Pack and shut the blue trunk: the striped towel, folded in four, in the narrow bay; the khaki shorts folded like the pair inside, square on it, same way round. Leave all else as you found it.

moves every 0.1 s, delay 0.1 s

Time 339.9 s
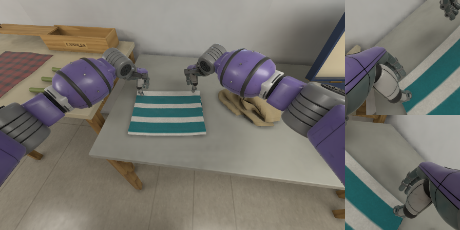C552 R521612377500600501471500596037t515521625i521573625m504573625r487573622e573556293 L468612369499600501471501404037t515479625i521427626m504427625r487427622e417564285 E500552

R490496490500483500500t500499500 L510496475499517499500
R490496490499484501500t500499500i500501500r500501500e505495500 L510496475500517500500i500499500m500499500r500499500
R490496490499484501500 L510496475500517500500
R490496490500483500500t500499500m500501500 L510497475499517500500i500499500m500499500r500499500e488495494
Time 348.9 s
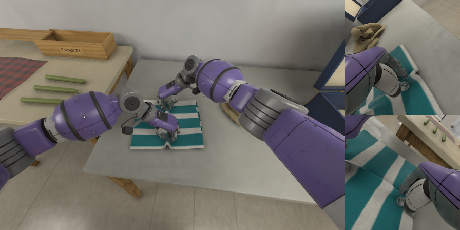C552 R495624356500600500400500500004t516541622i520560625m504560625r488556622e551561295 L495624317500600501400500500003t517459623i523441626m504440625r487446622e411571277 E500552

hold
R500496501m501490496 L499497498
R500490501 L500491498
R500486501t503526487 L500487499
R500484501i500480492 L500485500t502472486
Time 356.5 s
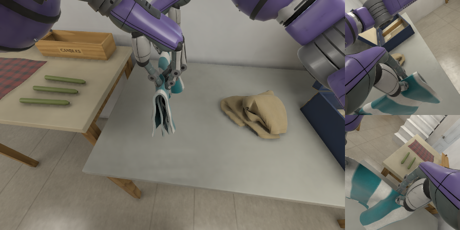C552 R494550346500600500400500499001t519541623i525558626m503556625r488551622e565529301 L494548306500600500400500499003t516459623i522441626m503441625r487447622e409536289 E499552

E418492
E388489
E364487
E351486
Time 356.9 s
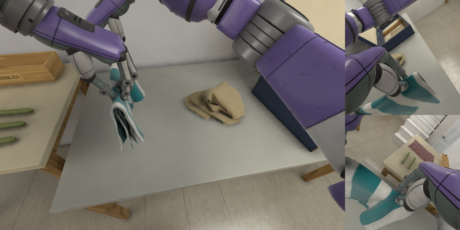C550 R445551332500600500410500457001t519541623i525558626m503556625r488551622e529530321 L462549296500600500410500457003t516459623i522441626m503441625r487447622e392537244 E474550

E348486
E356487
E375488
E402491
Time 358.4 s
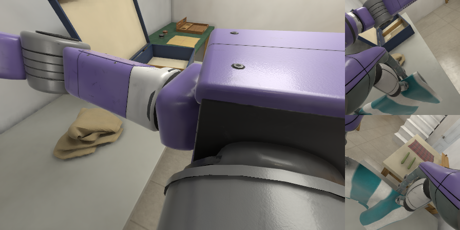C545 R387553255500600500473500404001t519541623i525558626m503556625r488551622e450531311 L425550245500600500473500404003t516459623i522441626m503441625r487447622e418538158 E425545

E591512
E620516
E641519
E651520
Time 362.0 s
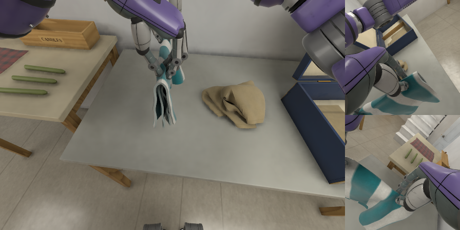C555 R495549347500600500400500500001t519541623i526558626m503556625r488551622e567528301 L495547307500600500400500501003t516459623i522441626m503441625r487447622e411535291 E500555

B498475500
B498473499
B498472499
B498471500
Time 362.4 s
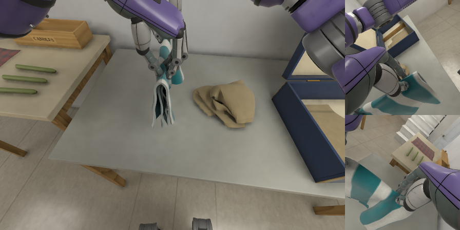C555 R495549347501600500400501500001t519541623i526558626m503556625r488551622e568528301 L495547307500600500400500501003t516459623i522441626m503441625r487447622e411535291 E500555

B498471500
B497470500
B497469500
B497468500
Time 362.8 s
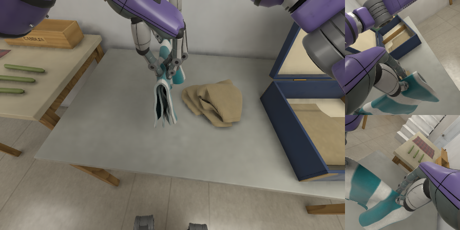C555 R495549347501600500400501500001t519541623i526558626m503556625r488551622e568528300 L495547307500600500400500501003t516459623i522441626m503441625r487447622e412535291 E500555

B497467499
B497466499
B498465500
B498465500
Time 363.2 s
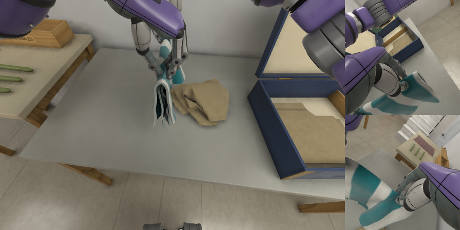C555 R495549347500600500400500500001t519541623i526558626m503556625r488551622e568528301 L495547307500600500400500501003t516459623i522441626m503441625r487447622e412535291 E500555

B497464499
B497464499
B497463500
B497462500
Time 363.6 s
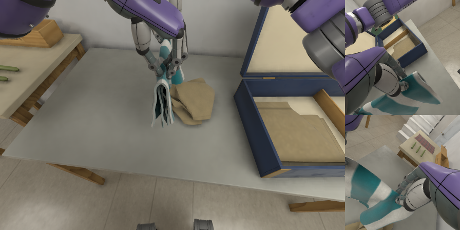C555 R495549347500600500400500500001t519541623i526558626m503556625r488551622e566528301 L495547307500600500400500501003t516459623i522441626m503441625r487447622e410535291 E500555

B497462500
B497461500
B496462499
B496461499
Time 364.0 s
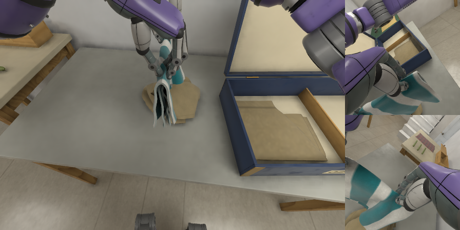C555 R495549347500600500400500500001t519541623i526558626m503556625r488551622e568528300 L495547307500600500400500501003t516459623i522441626m503441625r487447622e412535291 E500555

B497461500
B497460500
B497458500
B497459499
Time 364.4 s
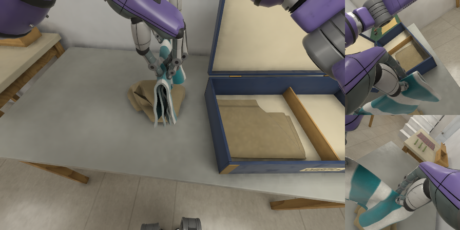C555 R495549347501600500400501500001t519541623i526558626m503556625r488551622e566528301 L495547307500600500400500501003t516459623i522441626m503441625r487447622e410535291 E500555

B497460499
B496459499
B496459500
B497459500
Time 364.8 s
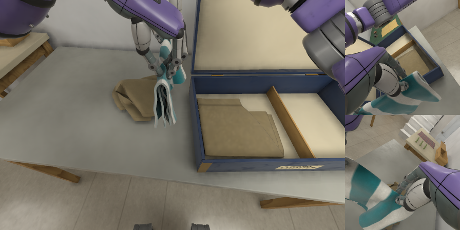C555 R495549347500600500400500500001t519541623i526558626m503556625r488551622e566528300 L495547307500600500400500501003t516459623i522441626m503441625r487447622e410535291 E500555

B497459500
B497459499
B497460499
B496459500
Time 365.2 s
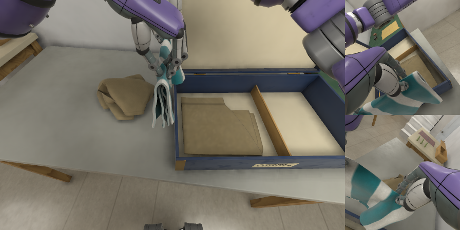C555 R495549347500600500400500500001t519541623i526558626m503556625r488551622e566528301 L495547307500600500400500501003t516459623i522441626m503441625r487447622e409535291 E500555

B496459500
B497459500
B497459499
B497459499
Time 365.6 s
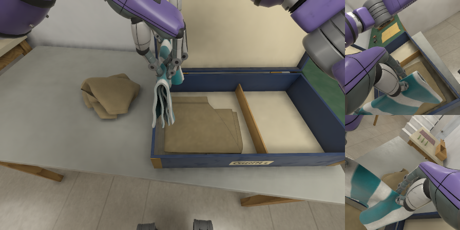C555 R495549347500600500400500500001t519541623i526558626m503556625r488551622e568528301 L495547307500600500400500501003t516459623i522441626m503441625r487447622e412535291 E500555

B497461500
B497461500
B496462500
B496462499
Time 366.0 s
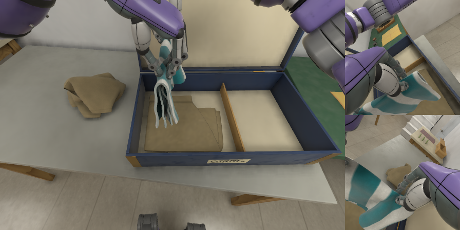C555 R495549347500600500400500500001t519541623i526558626m503556625r488551622e566528301 L495547307500600500400500501003t516459623i522441626m503441625r487447622e409535291 E500555

B497462499
B497463500
B497464500
B497465500
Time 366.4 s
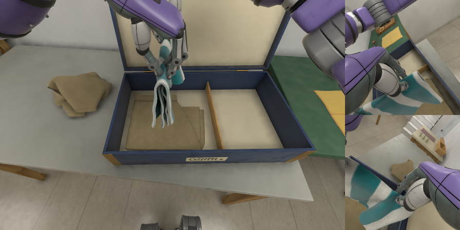C555 R495549347500600500400500500001t519541623i526558626m503556625r488551622e566528301 L495547307500600500400500501003t516459623i522441626m503441625r487447622e409535291 E500555

B497465500
B497465500
B498466499
B498467499
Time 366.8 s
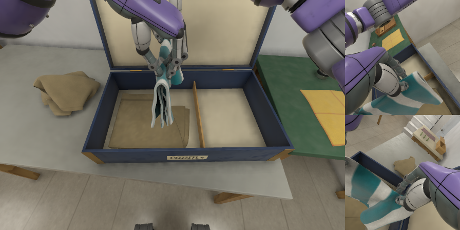C555 R495549347500600500400500500001t519541623i526558626m503556625r488551622e566528301 L495547307500600500400500501003t516459623i522441626m503441625r487447622e410535291 E500555

B497468500
B497469500
B498470500
B498471499
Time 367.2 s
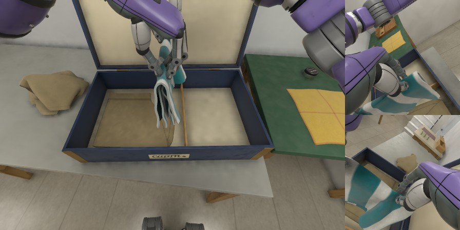C555 R495549347500600500400500500001t519541623i526558626m503556625r488551622e566528301 L495547307500600500400500501003t516459623i522441626m503441625r487447622e410535291 E500555

B498472499
B497472500
B497473500
B498474500
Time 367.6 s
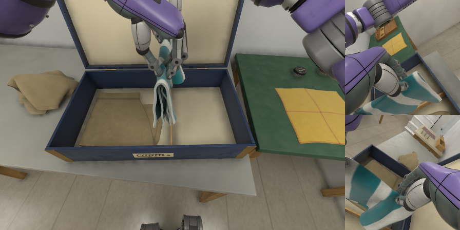C555 R495549347500600500400500500001t519541623i526558626m503556625r488551622e566528300 L495547307500600500400500501003t516459623i522441626m503441625r487447622e410535291 E500555

B499476500
B498477500
B498479499
B498480500
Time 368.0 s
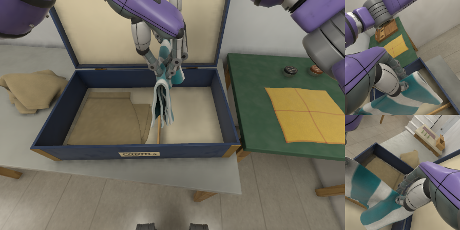C555 R495549347500600500400500500001t519541623i526558626m503556625r488551622e566528300 L495547307500600500400500501003t516459623i522441626m503441625r487447622e410535291 E500555

B498481500
B499481500
B499483500
B499484500
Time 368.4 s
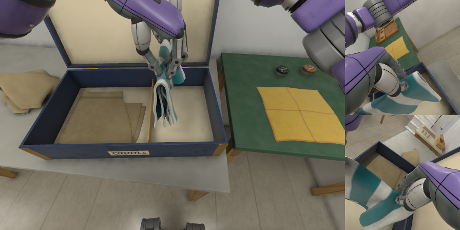C555 R495549347500600500400500500001t519541623i526558626m503556625r488551622e566528301 L495547307500600500400500501003t516459623i522441626m503441625r487447622e410535291 E500555

B499485499
B499487500
B499488500
B499489500
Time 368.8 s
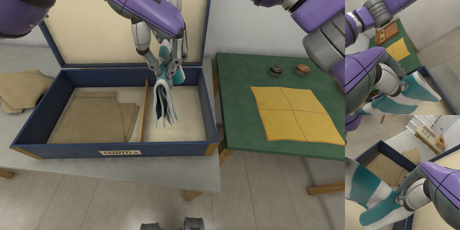C555 R495549347500600500400500500001t519541623i526558626m503556625r488551622e566528301 L495547307500600500400500501003t516459623i522441626m503441625r487447622e409535291 E500555

B499490500
B499492500
B499493500
B500494500
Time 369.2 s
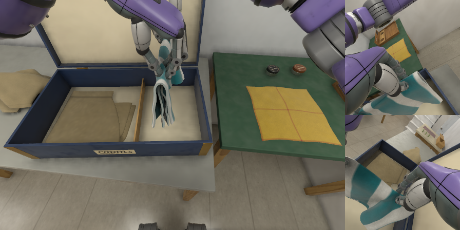C555 R495549347500600500400500500001t519541623i526558626m503556625r488551622e566528301 L495547307500600500400500501003t516459623i522441626m503441625r487447622e410535291 E500555

B500496500
B500497500
hold
hold
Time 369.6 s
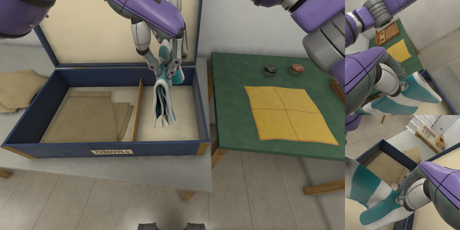C555 R495549347500600500400500500001t519541623i526558626m503556625r488551622e566528301 L495547307500600500400500501003t516459623i522441626m503441625r487447622e410535291 E500555

hold
hold
hold
hold
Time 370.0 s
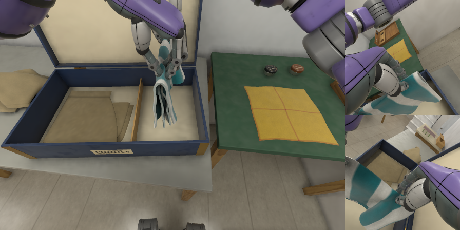C555 R495549347500600500400500500001t519541623i526558626m503556625r488551622e566528301 L495547307500600500400500501003t516459623i522441626m503441625r487447622e410535291 E500555

hold
hold
hold
hold
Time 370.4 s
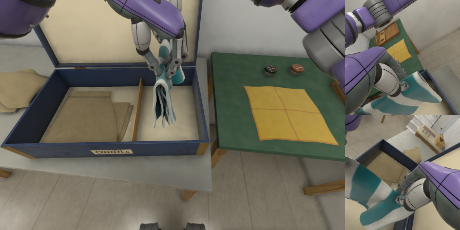C555 R495549347500600500400500500001t519541623i526558626m503556625r488551622e566528301 L495547307500600500400500501003t516459623i522441626m503441625r487447622e410535291 E500555

hold
hold
hold
R505507503 L505506503
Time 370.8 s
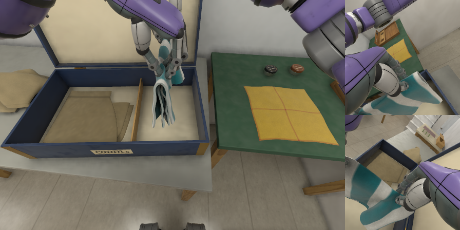C555 R495549347500600500400500500001t519541623i526558626m503556625r488551622e566528301 L495547307500600500400500501003t516459623i522441626m503441625r487447622e410535291 E500555

R509514507 L510512507
R511516509 L512514508
R511516508 L511514508500499500500
R511516507500499500500 L511514507
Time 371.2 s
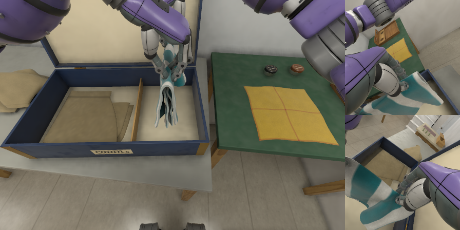C555 R498555349500600500400500500001t519541623i526558626m503556625r488551622e567531300 L498552310500600500400500500003t516459623i522441626m503441625r487447622e413538293 E500555

R511515508 L511514507
R511516508 L511514507
R511517508 L512514508
R511516508 L512514508500499500500
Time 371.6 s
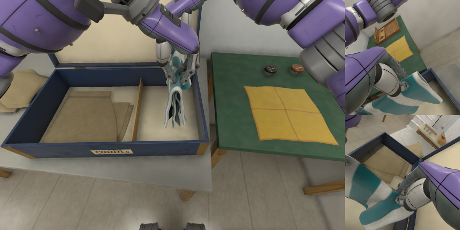C555 R503561352500600500400500499001t519541623i526558626m503556625r488551622e568534300 L503557313500600500400500500003t516459623i522441626m503441625r487447622e416540294 E500555

R510516508 L511514507
R510516508 L511514507
R510516507 L511514507
R509515505 L508514504
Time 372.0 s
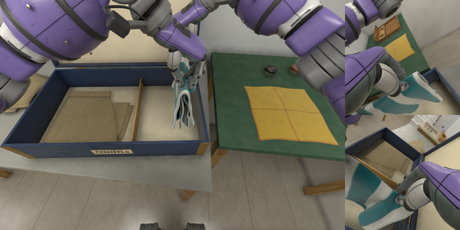C555 R507568356500600500400500499001t519541623i526558626m503556625r488551622e569537299 L508563316500600500400500499003t516459623i522441626m503441625r487447622e420543295 E500555

R506515502 L506515501
R504515500 L504515500
R504516500500499500500 L504515499
R504515500e504504498 L504515500
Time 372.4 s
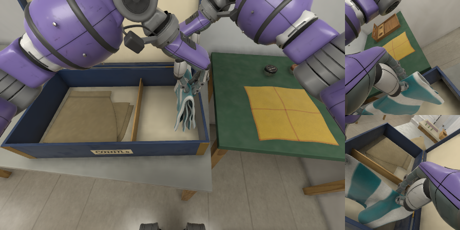C555 R510575357500600500400500499001t519541623i526558626m503556625r488551622e570541298 L511570317500600500400500499003t516459623i522441626m503441626r487447622e422547295 E500555

R504515500 L504516500
R504515501 L504515500
R504515500 L504514500e500504498
R503509500 L503509499
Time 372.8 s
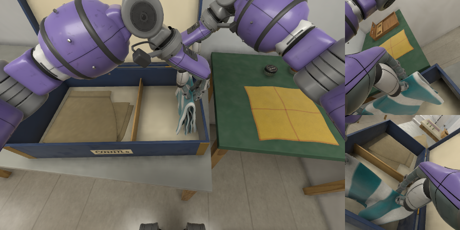C555 R512581357500600500400500498001t519541623i526558626m503556625r488551622e571543298 L513576318500600500400500499003t516459623i522441626m503441626r487447622e423550295 E500555

hold
hold
Lr500501499
hold
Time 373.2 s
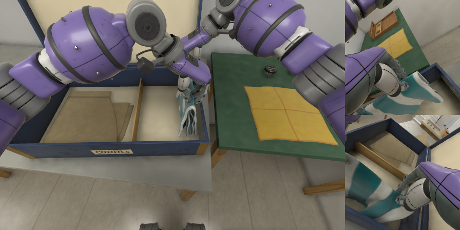C555 R513584357500600500400500498001t519541623i526558626m503556625r488551622e572544297 L513579317500600500400500499003t516459623i522441626m503441626r487447622e423551295 E500555

hold
hold
hold
hold
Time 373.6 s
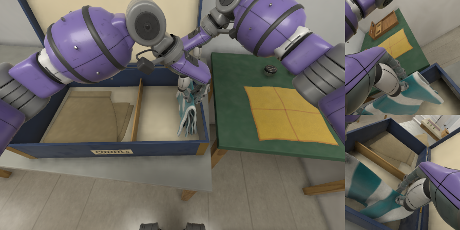C555 R513584357500600500400500498001t519541623i526558626m503556625r488551622e572544297 L513579317500600500400500499003t516459623i522441626m503441626r487447622e423551295 E500555

R501500500 L500500500
R505501501 L505503500
R509501501 L510506500
R511501501 L512507500
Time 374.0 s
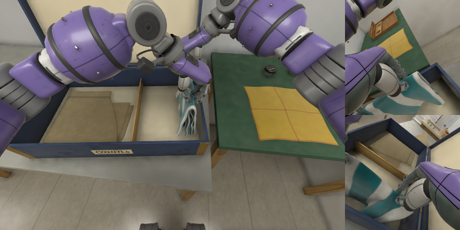C555 R514584357500600500400500498001t519541623i526558626m503556625r488551622e572544297 L514580318500600500400500499003t516459623i522441626m503441626r487447622e424551295 E500555

R511501500 L512506500
R511502500 L511506500
R510502501 L510507499
R502502501 L501506500
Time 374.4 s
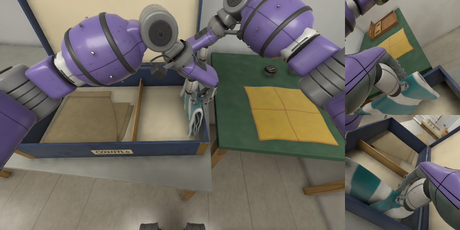C555 R519585357500600500400500499001t519541623i526558626m503556625r488551622e575545296 L519583318500600500400500499003t516459623i522441626m503441626r487447622e428553296 E500555

R493502500 L492505500
R488503500 L488504499
R488503500 L488504499
R489503500 L489503499
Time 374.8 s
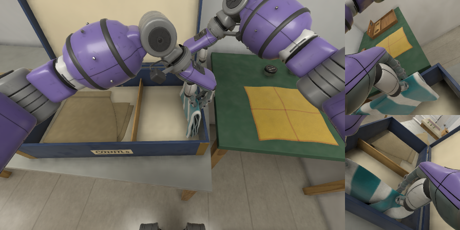C555 R516586357500600500400500498001t519541623i526558626m503556625r488551622e573545297 L517585318500600500400500499003t516459623i522441626m503441626r487447622e425554294 E500555

R489503500 L489504500
R488504500 L489505500
R488505500 L489505500
R488505500 L489505499
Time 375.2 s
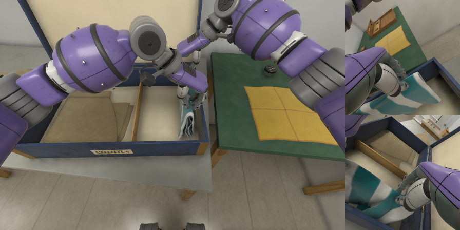C555 R512587357500600500400500498001t519541623i526558626m503556625r488551622e570546297 L512587318500600500400500499003t516459623i522441626m503441626r487447622e422555293 E500555

R489505500 L488506499
R489505500 L488506500
R489506500 L489506500
R489508500 L489508500
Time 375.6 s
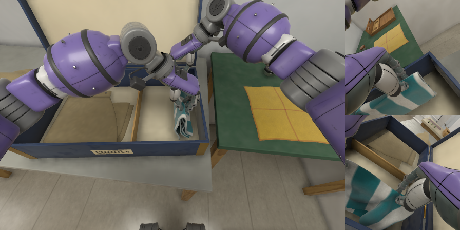C555 R507590357500600500400500498001t519541623i526558626m503556625r488551622e567547298 L507589317500600500400500499003t516459623i522441626m503441626r487447622e418556290 E500555

R489510500 L489510499
R488511500 L488511499
R488511500 L488511500
R489510500 L489511500
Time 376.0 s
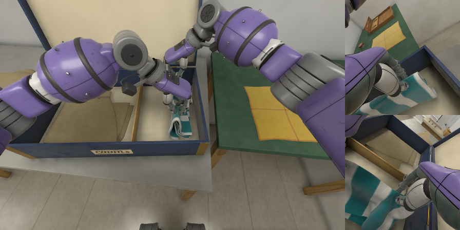C555 R502594357500600500400500498001t519541623i526558626m503556625r488551622e563549298 L502593317500600500400500499003t516459623i522441626m503441626r487447622e414558287 E500555

R489510500 L489511499
R489510500 L488511500
R488511500 L488512500
R489511500 L489512499e490500493
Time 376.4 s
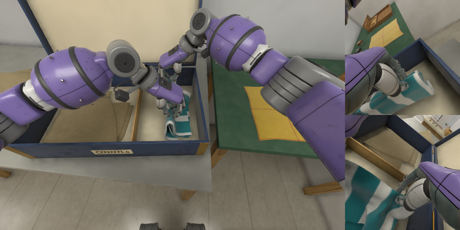C555 R497599357500600500400500498001t519541623i526558626m503556625r488551622e559551299 L497598317500600500400500499003t516459623i522441626m503441626r487447622e410560284 E500555

R488511500 L489511499
R489511500 L488510500
R488511500 L488511500
R489511500 L489511499
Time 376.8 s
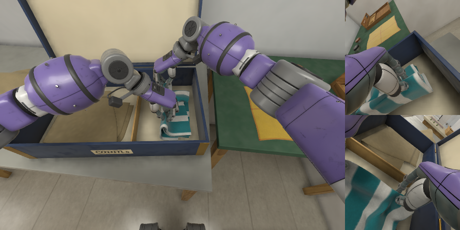C555 R492603357500600500400500498001t519541623i526558626m503556625r488551622e554553299 L492603317500600500400500499003t516459623i522441626m503441626r487447622e406560281 E500555

R488511500 L489512499
R489510500 L489511500
R489511500 L489511500
R489511500 L488511500
